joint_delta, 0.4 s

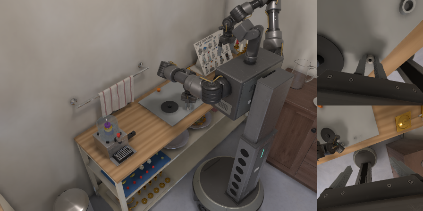R joints 149 29 -121 132 -56 38 -169, 372 -200 1175, 0 0 -100, 0 -100 0, 110. L joints 84 3 -123 97 -57 -10 -57, 433 63 768, 0 0 -100, -86 -52 0, 22. Torso joints 754. Base. Camera -621 1094 2094, 61 -44 -66, -61 -79 -4

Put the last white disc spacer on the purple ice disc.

L507504504509495503506493 B500500500
